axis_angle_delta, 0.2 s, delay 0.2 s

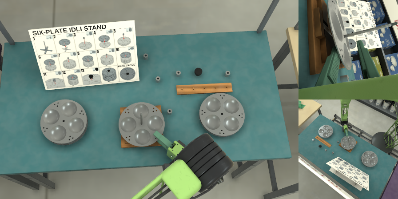R 773 241 59, -19 98 0, 0 0 100, 36. Base. Camera 502 -48 1497, 23 27 -93, 79 -62 1

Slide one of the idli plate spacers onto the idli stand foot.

position: 0.2 -0.9 0.0
base: 0.0 0.0 0.0
